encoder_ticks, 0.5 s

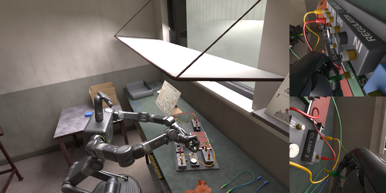R joints 120 40 -107 72 75 -40 -23, 750 -283 174, 57 -46 -68, 62 78 0, 1, tips 17 35 106, 19 56 108, 7 46 62, -10 44 55, -22 42 51. L joints 83 9 -62 60 64 -40 -66, 745 -49 59, 79 -3 -61, 2 100 -2, 0, tips 14 -36 105, 18 -58 109, 6 -46 63, -10 -44 55, -22 -42 51. Torso joints 174. Base. Camera 532 -1188 1025, -7 90 -42, 99 2 -13
3418,2498,826,2869,2905,1590,1781,1,17,35,106,19,56,108,7,46,62,-10,44,55,-22,42,51,2991,2149,1342,2731,2774,1590,1298,0,14,-36,105,18,-58,109,6,-46,63,-10,-44,55,-22,-42,51,174,0,0,2048

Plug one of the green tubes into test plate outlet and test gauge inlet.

3419,2496,827,2866,2908,1589,1778,0,18,47,100,21,44,99,7,46,62,-10,43,56,-22,42,51,2993,2147,1339,2726,2772,1580,1299,0,20,-56,93,23,-35,93,6,-46,63,-10,-43,56,-22,-41,51,173,0,0,2048
